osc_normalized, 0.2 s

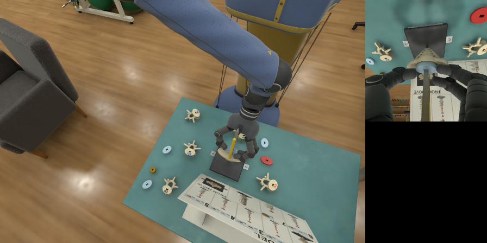R 649 144 124, 50 1 -87, 0 100 1, 36, tips 0 -31 159, 15 30 159, -15 26 159. Base. Camera 927 216 871, -34 -36 -87, -57 81 -11

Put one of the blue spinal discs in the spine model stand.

[0.000, 0.000, 0.000, 0.000, 0.000, 0.000, 0.72, 0.000, 0.000, 0.000, 0.000, 0.000, 0.000, 0.000, 0.000, 0.000, 0.000, 0.000, 0.000]
